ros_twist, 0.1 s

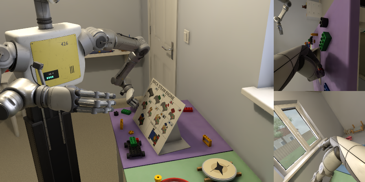R 636 -119 555, 22 94 -25, 97 -18 17, 104, tips 9 -10 133, 25 112 135, 7 113 135, -11 113 131. L 8 587 25, 67 35 -66, -51 86 -6, 3, tips 16 -35 135, 17 -62 135, 7 -48 73, -11 -44 65. Base. Camera 1247 -518 879, -69 60 -40, 67 74 -4

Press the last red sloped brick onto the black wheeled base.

right_twist: {linear: {x: 0.000, y: 0.000, z: 0.000}, angular: {x: 0.00, y: 0.00, z: 0.00}}
right_gripper: {position: 0.104}
right_thumb: {thumb_x: 0.000, thumb_y: 0.000, thumb_z: 0.000}
right_index: {index_x: 0.000, index_y: 0.000, index_z: 0.000}
right_middle: {middle_x: 0.000, middle_y: 0.000, middle_z: 0.000}
right_ring: {ring_x: 0.000, ring_y: 0.000, ring_z: 0.000}
left_twist: {linear: {x: 0.002, y: -0.002, z: 0.054}, angular: {x: -0.34, y: 0.23, z: 0.43}}
left_gripper: {position: 0.000}
left_thumb: {thumb_x: -0.004, thumb_y: 0.019, thumb_z: 0.004}
left_index: {index_x: 0.000, index_y: 0.000, index_z: 0.000}
left_middle: {middle_x: 0.000, middle_y: 0.000, middle_z: 0.000}
left_ring: {ring_x: 0.000, ring_y: -0.002, ring_z: -0.010}
cmd_vel: {linear: {x: 0.000, y: 0.000}, angular: {z: 0.00}}
